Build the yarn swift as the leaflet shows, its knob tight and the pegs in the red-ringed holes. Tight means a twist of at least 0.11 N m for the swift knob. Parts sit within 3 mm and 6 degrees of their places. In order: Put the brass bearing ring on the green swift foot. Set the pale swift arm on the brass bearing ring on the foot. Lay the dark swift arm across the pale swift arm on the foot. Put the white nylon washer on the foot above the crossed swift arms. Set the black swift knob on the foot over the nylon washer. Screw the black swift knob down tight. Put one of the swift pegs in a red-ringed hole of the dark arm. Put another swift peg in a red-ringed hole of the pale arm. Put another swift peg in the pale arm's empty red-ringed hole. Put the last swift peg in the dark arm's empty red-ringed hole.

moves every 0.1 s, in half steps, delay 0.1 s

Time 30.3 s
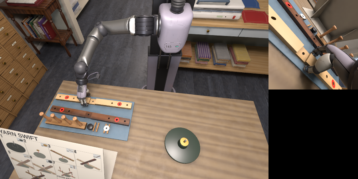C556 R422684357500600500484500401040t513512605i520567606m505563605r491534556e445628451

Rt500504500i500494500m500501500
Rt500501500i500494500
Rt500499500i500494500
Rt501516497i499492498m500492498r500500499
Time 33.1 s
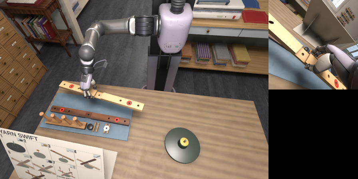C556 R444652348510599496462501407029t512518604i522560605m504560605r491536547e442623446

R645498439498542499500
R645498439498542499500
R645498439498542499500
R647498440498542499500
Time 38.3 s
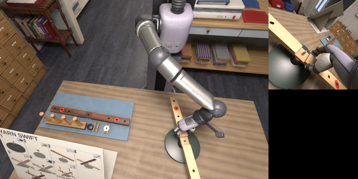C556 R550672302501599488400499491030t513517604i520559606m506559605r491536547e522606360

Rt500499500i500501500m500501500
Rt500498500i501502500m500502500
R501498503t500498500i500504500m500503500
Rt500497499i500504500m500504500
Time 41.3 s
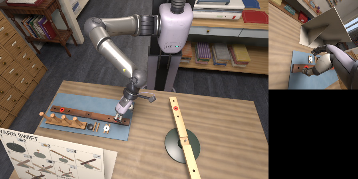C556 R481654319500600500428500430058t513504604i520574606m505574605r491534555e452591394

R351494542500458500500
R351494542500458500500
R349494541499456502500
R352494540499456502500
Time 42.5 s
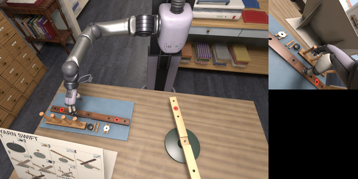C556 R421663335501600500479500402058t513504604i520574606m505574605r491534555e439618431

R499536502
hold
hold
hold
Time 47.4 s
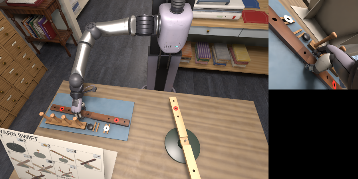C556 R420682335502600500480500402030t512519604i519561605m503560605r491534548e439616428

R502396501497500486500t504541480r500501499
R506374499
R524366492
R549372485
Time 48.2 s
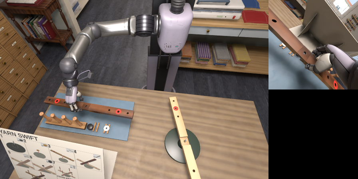C556 R430653332511599498480500402029t512519604i519561605m503560605r491536547e439616429

R650494449498496499500
R652498450498492499500
R652498450499490497500
R652498450499488497500
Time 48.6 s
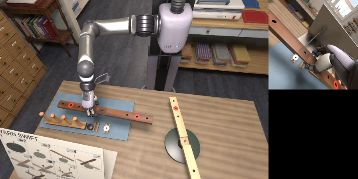C556 R452652324511599498481500402029t512519604i519561605m503560605r491536547e440609422

R652500450501488498500
R650498449500486500500
R650498449500486500500
R650498449498486499500
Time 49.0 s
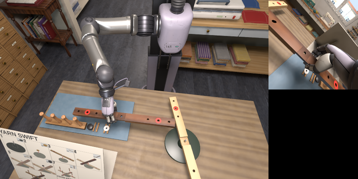C556 R474652316511599499487501401029t512519604i519561605m503560605r491536547e443598409

R652498450498486499500e564458398
R652498450498486499500
R652498450498486499500
R652498450498486499500
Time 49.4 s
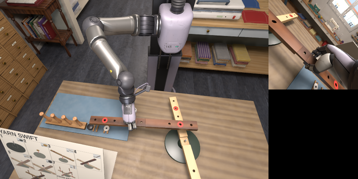C556 R496652308511599500494500400029t512519604i519561605m503560605r491536547e453590393

R652498450501486498500t503541480i498476492r500501500
R652496450499486497500e599492415
R651498452498486499500e603502420
R645500453498486499500e601510429
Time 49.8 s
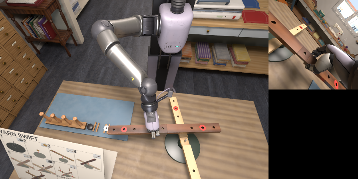C556 R519652300511599501502501400029t510519604i518560605m503561605r491536546e467587379

R623514460498488499500
R598528470498490499500
R562540484
R533538494
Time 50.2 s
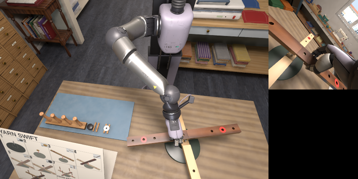C556 R539654293512599501508500400029t509519604i518560605m503561605r491536546e481589369

R513526499
R504514501
R502504501500500500500
hold
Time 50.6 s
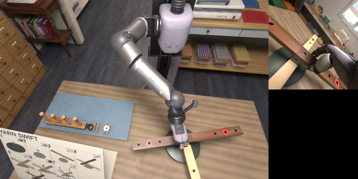C556 R543659292512599501510500400029t509519604i518560605m503561605r491536546e485591366

hold
hold
hold
Rt507541480m502478492
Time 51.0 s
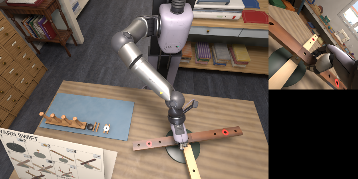C556 R543659292512599501510500400029t509519604i518560605m503561605r491536546e485591366

R499496504
hold
hold
hold
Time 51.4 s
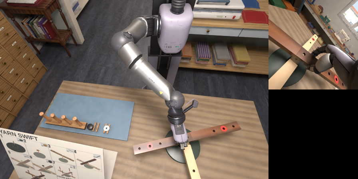C556 R542659292512599501510500400029t508519604i518560605m507561605r491536546e485591366

hold
Rt510540480
hold
R502498504
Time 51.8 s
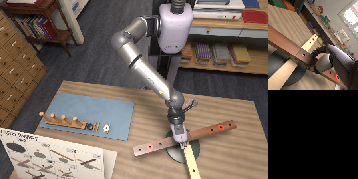C556 R542659292512599501510500400029t507519604i519560605m507561606r491536546e485591366

Rt511541480
hold
hold
R503502502500504500500
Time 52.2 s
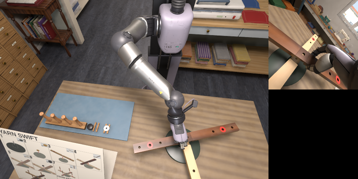C556 R542659293512599501510500400029t510518604i518560605m507561605r491536546e485591366

R503508502499508497500
R505514503499512497500
R505516503499514497500
R507518504499514497500
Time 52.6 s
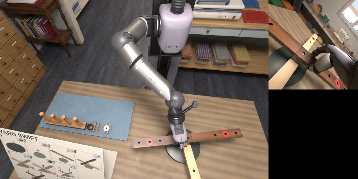C556 R543661293512599501507500400030t512518604i518560605m507560605r491536546e485591366

R505518503498514499500
R504522505498512499500
R502524504
R502526504e502516494
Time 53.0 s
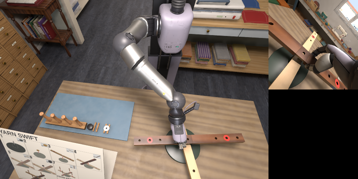C556 R543664293513599500499500400030t512518604i518560605m507560605r491536546e487592365

R503524502501502498500e502518494
R503516502e499518494
Re501512496
hold
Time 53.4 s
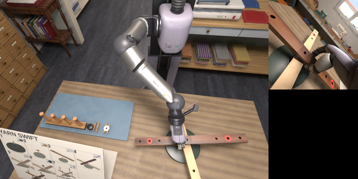C556 R543668293514599500497500400030t512518604i518560605m507560606r491536546e487594364

hold
hold
hold
R499496504
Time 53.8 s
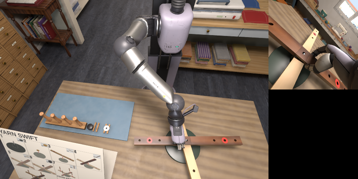C556 R543668293514599500497500400030t512518604i518560605m507560606r491536546e487595364

R498496506
hold
hold
hold
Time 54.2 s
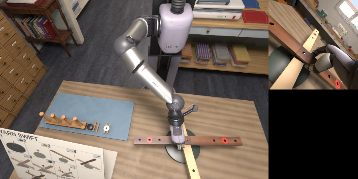C556 R543668293514599500497500400030t513518604i518560605m507560606r491536546e487594365

hold
hold
R501496503499498502500
R501496503499496502500
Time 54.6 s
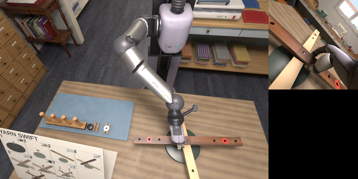C556 R543668293514599500497500400030t513518604i518560605m507560606r491536546e487594365

R502496501499492502500
R502496501500492500500i499478492m497479490
R502496501498492499500
R500496500498492499500
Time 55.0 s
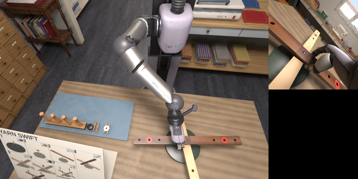C556 R543668293513599500500500400030t513518604i518560605m506560605r491536546e487594365

R500496500497492501500m501480492
R500496500499492502500
R500496500499492502500
R502496501500492500500
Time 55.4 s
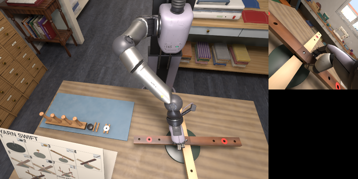C556 R543668293513599499504499400030t514518605i519560605m506559605r491536546e486594365

R502496501500494500500
Rt503542479m498480491
hold
hold
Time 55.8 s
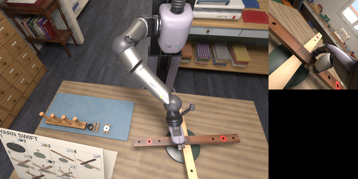C556 R542668293513599500508499400030t514518605i519560605m506560605r491536546e486595365

hold
R501498503499500497500
R501500503
R501502503501500496500
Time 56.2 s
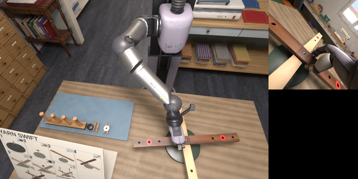C556 R543668293513599500508499400030t513518604i519560605m505560605r491536546e486595365

R501502503501500496500
R501506503501500496500
R501510503
R501514503
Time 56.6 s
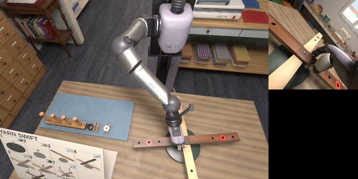C556 R543669293515599500508499400030t513518604i519560605m505560605r491536546e485595365

R501516503
R501512503
Rt503542479
hold
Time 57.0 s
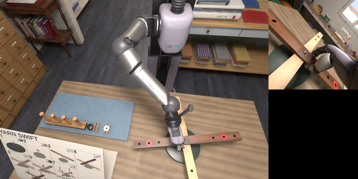C556 R543670293516599500508499400029t513518604i519560605m505560605r491536546e485596365

hold
R501510503t501533487i499483495m499484494
Rt500512498i500494499m500494499
Rt500499500i500501500m500501500
Rt500498500i500502500m500502500
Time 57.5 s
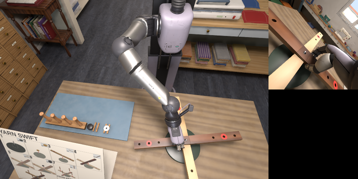C556 R543670293516599500508498400030t513518604i519561605m504560605r491536546e485596365

Rt500497500i500503500m500503500
Rt500497500i500504500m500504500
Rt500489499i500511500m500511500r500499504
Rt500489500i500511500r500497505
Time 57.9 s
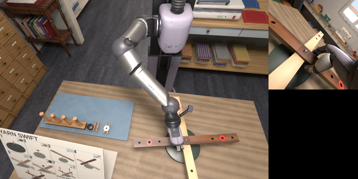C556 R542672293516599500508499400037t513514605i519564605m505564606r491536546e485597365

Rt500492500i501506500r500498506
Rt500498500m501503500r500499505
Rr500500504
hold
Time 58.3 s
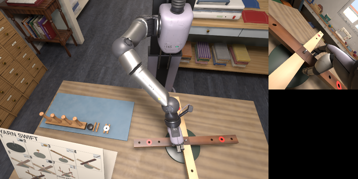C556 R542672293516599500508499400056t513505604i520573605m505574606r492534554e485597365

hold
hold
hold
hold
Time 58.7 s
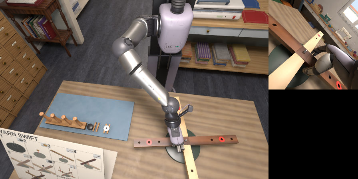C556 R542672293516599500508499400056t512505604i520573605m506574606r492534555e485597365

hold
hold
hold
hold
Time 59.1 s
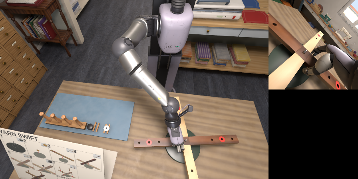C556 R542672293516599500508499400056t512505604i520573605m506574606r492534555e485597365

R502474501500500507500
R498450503500498514500t500505500i500497500m500496500
R480420508499490523500t500506500i500496500m500495500
R457410514497482527500i500496500m500495500e471448529
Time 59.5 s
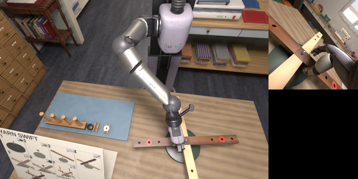C556 R542668293512599500508499400052t513507604i520572605m506572606r492534555e485595365

R425424522497470522500t500505500m500497499e438462542
R402448528498460513500t501516498i499492499m500492498r500500498e408486554
R385470531500452507500t500504500i500497500m500497500r500499500e394508561
R379482532501450503500t500496500i500501500m500501500r500500501e390526566
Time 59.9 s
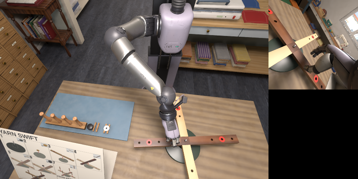C556 R531657296501600500524500403035t513518604i520565605m506565604r492534554e479588370

R377488533499448502500i500503500e393542570
R377490533499448502500m500502500
R374492533499448502500
R374492533500448500500
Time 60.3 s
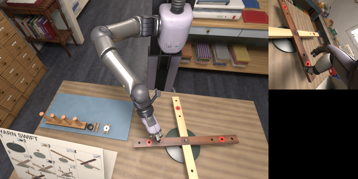C556 R512655301500600500548500412044t513511604i520567605m506567605r491534556e462593380

R375492531500448500500
R377492533500446500500
R377490533500446500500
R377490533497446501500
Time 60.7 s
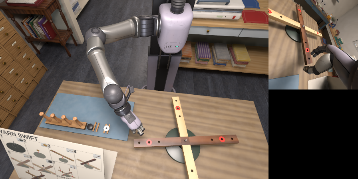C556 R492654305500600500570500428044t513511604i520568605m506567605r491534556e453600389

R377490533497446501500
R377492533499448502500
R377500533500448500500
R381512533500450500500e507526478
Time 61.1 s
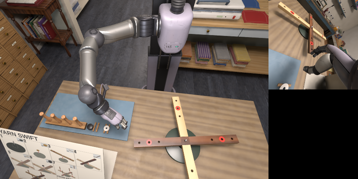C556 R473653310500600500587500450044t513511604i520568605m506567605r491534556e449604393

R397540527500456500500
R419566523500466500500
R449584514500478500500
R473588508
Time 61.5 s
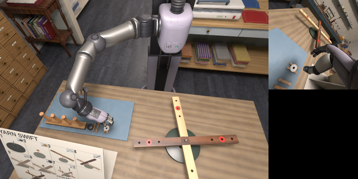C556 R458659314501600500596499470044t513511604i520568605m506567605r491534556e451608390

R489576505499494502500
R498558503
R501534503
hold
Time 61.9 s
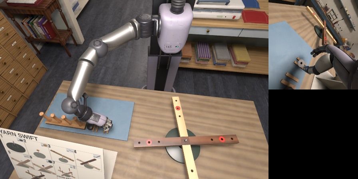C556 R455671314501600500597499474044t513511604i520568605m506567605r491534556e453613387

hold
hold
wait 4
R500516500502500501500
R500534500
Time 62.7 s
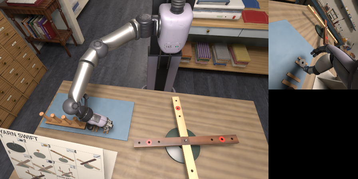C556 R455672315500600500597499474044t513511604i520568605m506567605r491534556e453614387

R500552500502498501500
R501556498
R502550501
R502538501
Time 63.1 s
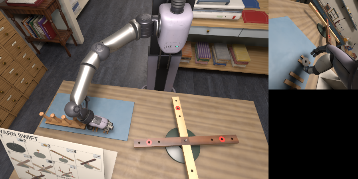C556 R455679314500600500597500475044t513511604i520568605m506567605r491534556e455617385

R503524502
hold
hold
R502500501t500505500i500496500m500496500
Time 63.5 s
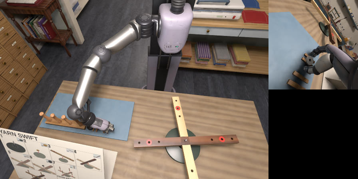C556 R455684314500600500597500475044t513511604i520568605m506567605r491534556e456619383

Rt500508500i500492500m500492500
Rt501512499i500495500m500495499r500500499
Rt500502500m500498500
Rt500503500i500496500m500496500
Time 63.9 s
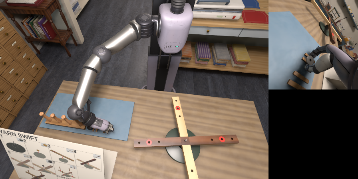C556 R455684314500600500597500475031t513518604i520562605m506561605r491534556e456620383

Rt499502501
Ri500496500m500496500r500500501
Rt501513497i500494499m499494498r500500499
Rt503525491i499489497m499489496r500500497
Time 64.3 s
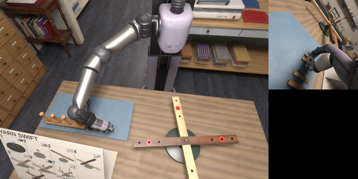C556 R455684314500600500597500475026t513520605i520558605m506559605r491534555e456620383

Rt502522492i499490497
Rt502519493i499489497m500488496
Rt501516495i499491498m500489497r500500498
Rt501514496i499492498m500491497r500500498
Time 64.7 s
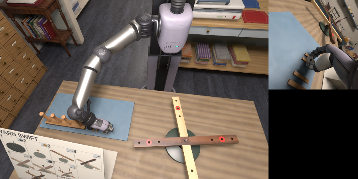C556 R455684314500600500597500475021t513524604i520556605m505558605r492534552e456619383

Rt500511497i499494499m500493498r500500498
Rt500508498i499496499m500495498r500500498
Rt500506499i499497500m500496499r500501498
Rt500504499i499498499m500497499
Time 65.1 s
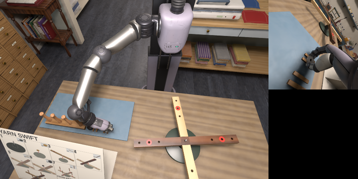C556 R455684314500600500597500475022t513523604i520557605m505558605r492534550e456619383

R502494501t500503499r500501499
R502474501i500499499m500498499r500501500
R502444501t500505499i500498500m500496499r500500501
R502408501t500510498i499496500m500495499
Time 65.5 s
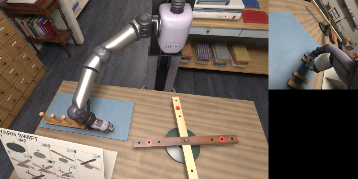C556 R455682314500600500597500475023t513521604i520557605m505558605r491535549e455618384

R503378502t501516496i499493499m500492498r500500499
R512362501500502500500t501517495i499492498m500491497e482448524
R527360496500506500500t501514496
R560384490500514500500t500510498i499495499m500493498r500501499
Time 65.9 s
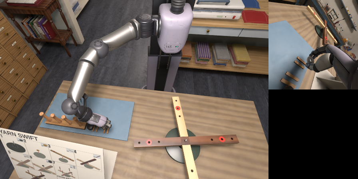C556 R455668314500600500597500475021t513523604i520556605m505558605r491535548e453612386

R594414482500522500500t500508498i499496499m500495498
R625450476500528500500t500506499i499497500m500496499
R642476473500530500500t500505499i500498499r500500501
R650490471500532500500t500504499i500499499m500497499r500499502
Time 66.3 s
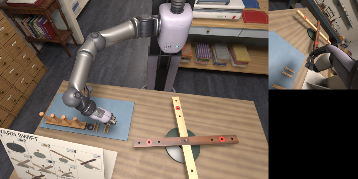C556 R466653312499600500594501466022t512522604i520556605m505558605r491536547e451606390

R653498470500532500500t500503499
R654500472498534499500i500499500m500498499r500499503e521480476
R654500472498534499500t501506499i500498500m500497499e531478465
R654500472498534499500t501511498i499496500m500495499r500500501e540480455
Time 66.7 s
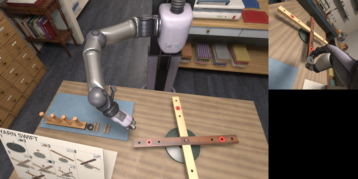C556 R488652307499600501587501451024t512521604i520556605m505557605r491535550e453602388

R653500470498534499500t501513497i499494499m500493498r500500498e551470450
R654500469498534499500i499495499e564464444
R653502470499534497500t500508498i499496499m500495498e576458441
R653500470498534499500t500506499i500497499m500496499r500501498e589456440
